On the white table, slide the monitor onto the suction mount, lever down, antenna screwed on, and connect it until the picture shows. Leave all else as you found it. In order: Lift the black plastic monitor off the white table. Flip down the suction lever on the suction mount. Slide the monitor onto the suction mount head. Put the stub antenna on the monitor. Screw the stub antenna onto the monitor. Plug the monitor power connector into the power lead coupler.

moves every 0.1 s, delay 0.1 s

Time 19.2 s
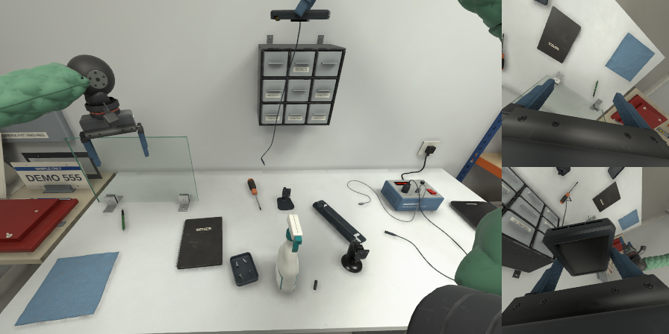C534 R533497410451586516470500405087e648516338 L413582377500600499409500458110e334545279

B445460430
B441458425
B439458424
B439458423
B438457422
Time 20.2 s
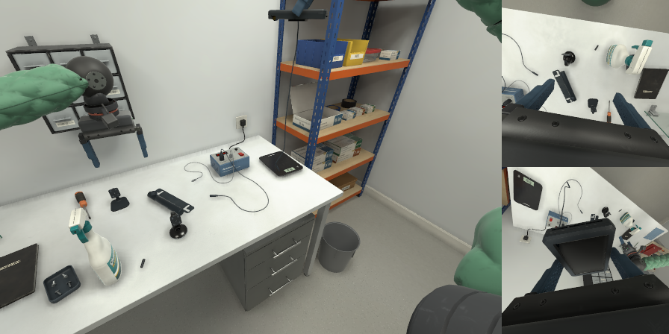C534 R532497411451586516470500405087e645516340 L411582377500600500409500458110e332545279

B456468444
B461472450
B467476458
B473480465
B480485474
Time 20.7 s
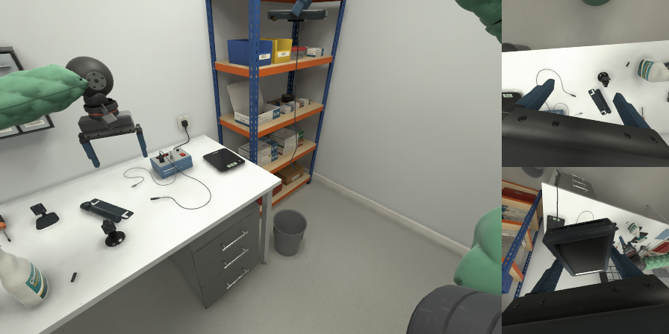C534 R531497411451586516470500405087e645516341 L411582378500600500409500458110e331545280

B486490482
B493495492
hold
hold
hold
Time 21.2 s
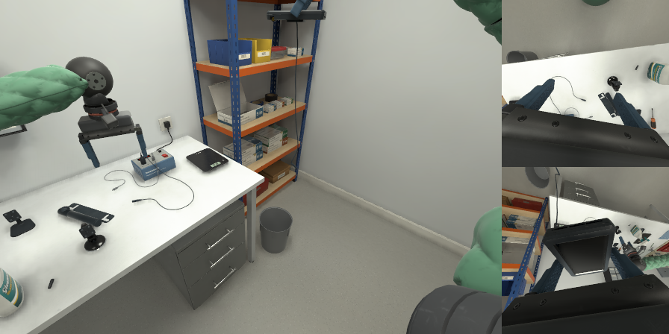C534 R531497411451586516470500405087e646516340 L411582378500600500409500458110e333545280

hold
hold
hold
hold
hold
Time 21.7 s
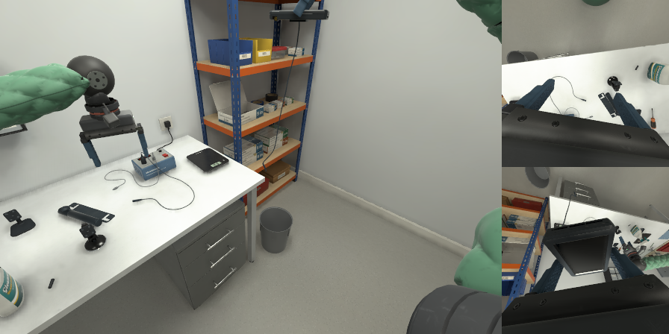C534 R532497411451586516470500405087e646516340 L412582378500600500409500458110e333545280

hold
hold
hold
hold
hold
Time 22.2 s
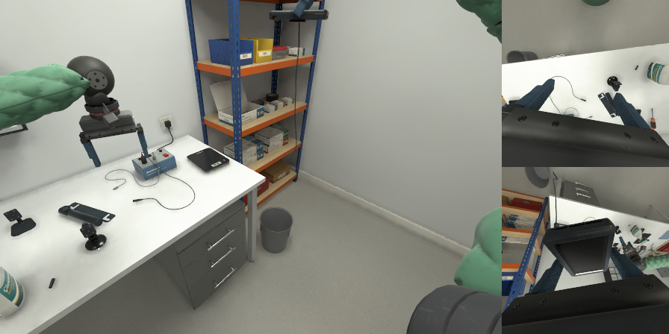C534 R532497411451586516470500405087e647516340 L412582378500600500409500458110e333545280

hold
hold
hold
hold
hold
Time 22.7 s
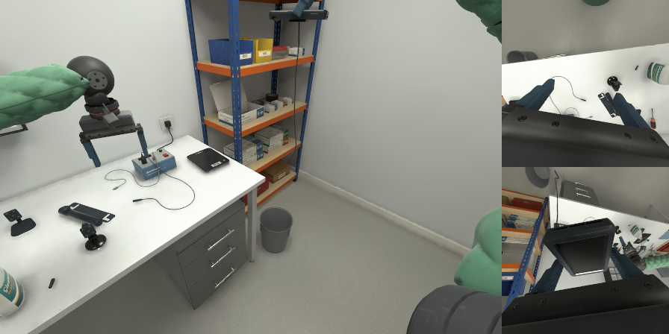C534 R532497411451586516470500405087e647516340 L412582378500600500409500458110e333545280

hold
hold
hold
hold
hold
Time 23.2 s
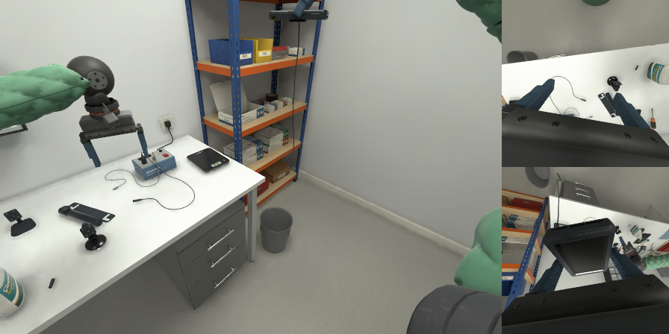C534 R532497411451586516470500405087e647516340 L412582378500600500409500458110e333545280

hold
hold
hold
hold
hold
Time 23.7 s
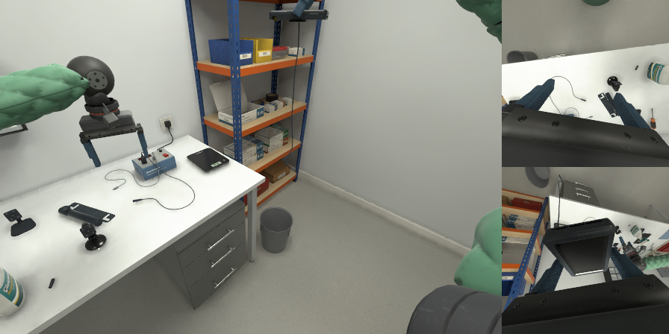C534 R532497411451586516470500405087e647516340 L412582378500600500409500458110e333545280

hold
hold
hold
hold
hold
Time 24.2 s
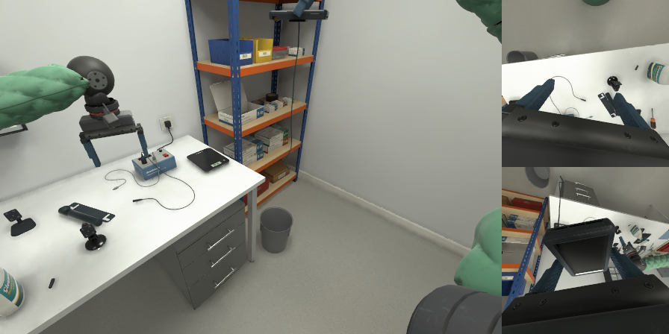C534 R532497411451586516470500405087e647516340 L412582378500600500409500458110e333545280

hold
hold
hold
hold
hold
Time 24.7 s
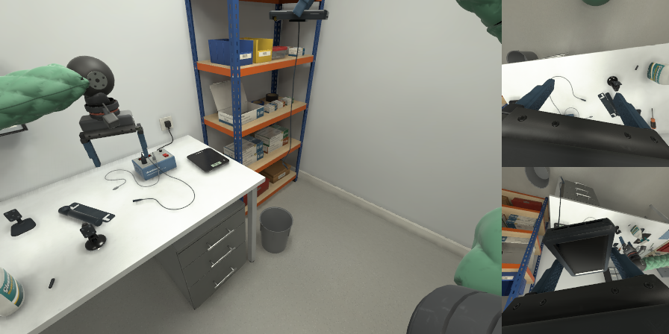C534 R532497411451586516470500405087e647516340 L412582378500600500409500458110e333545280

hold
hold
hold
hold
hold
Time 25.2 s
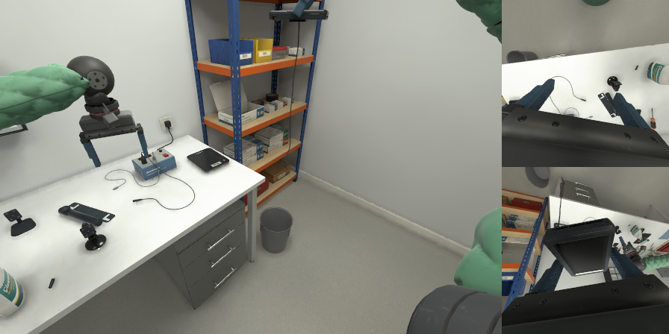C534 R532497411451586516470500405087e647516340 L412582378500600500409500458110e333545280

hold
hold
L495504497501499501500
L490511495503498503500
L481523491506496505500
L474531489508494506500
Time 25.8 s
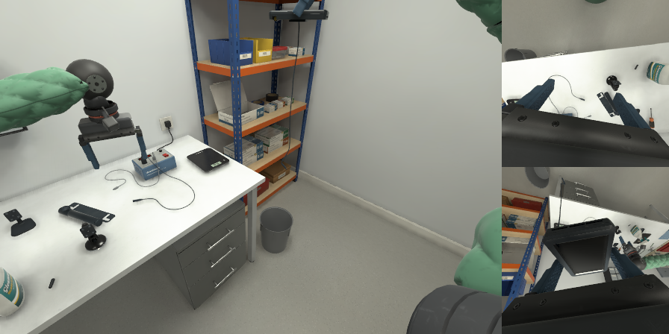C534 R532497411451586516470500405087e646516340 L409585377497600503410498456110e330547276

L468540487510492508500
L464546485512491510500e484519474
L462549484513491510500e483520470
L462548485513491509500e484522470
Re495502504 L461549485513491509500e486526470
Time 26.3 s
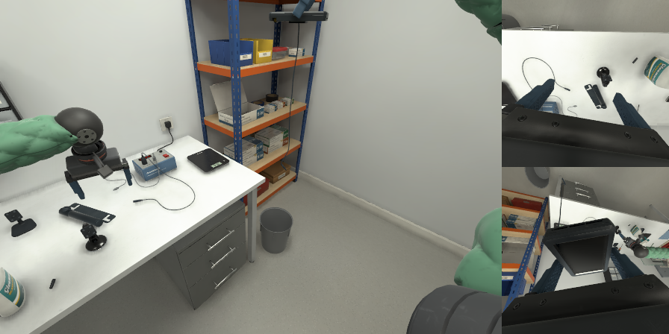C534 R532498411451586516470500405087e647517340 L392609371480596521418495443110e321557260

L462545485514492509500e489525472
L465543485513493508500e491524474
L471536487511494506500e493521478
L479526490508495505500
L487515494505497503500
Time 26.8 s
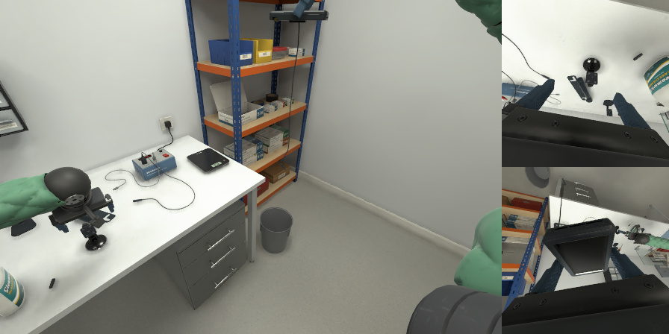C534 R532497411451586516470500405087e647516340 L374631365465586537427499432110e315567246

L494507497
hold
L499498499501500500500
L499498498
hold
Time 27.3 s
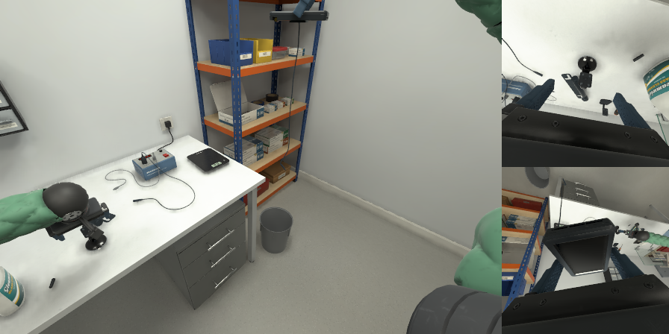C534 R532498411451586516470500405087e647516340 L372634364462584539428500430110e315568245

hold
hold
hold
hold
hold
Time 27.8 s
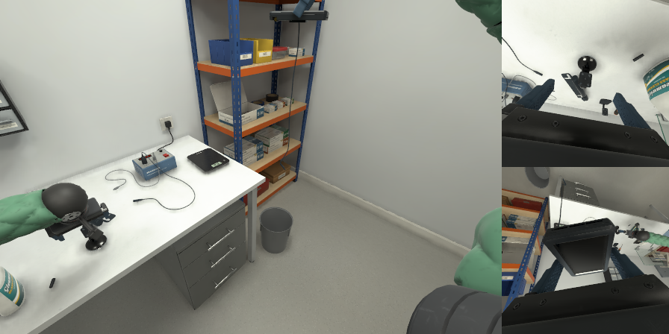C534 R532497411451586516470500405087e647516340 L372634364462584539428500430110e315568245

L500498498
hold
hold
hold
L498505500501500502460
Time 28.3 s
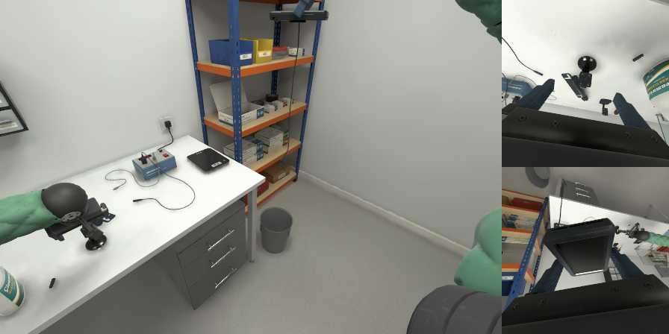C534 R532497411451586516470500405087e647516340 L372634364462584539428500430110e315568244

L496513501503500503460
L494525503505500505460
L492534504507499507460e504519507
L491537506508499508464e506521510
L490535507508500507500e506522508
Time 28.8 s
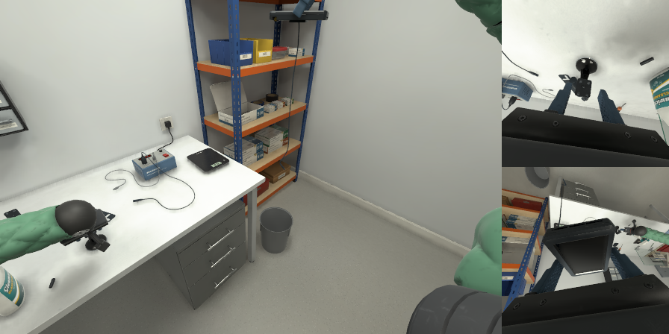C534 R532497411451586516470500405087e647516340 L369647366454576546429500430034e316575246

L489530508505500505500e506518509
L488524510503500503500e506514510
L487517511e505510509
L488514510e504509507
L490510508e503506506
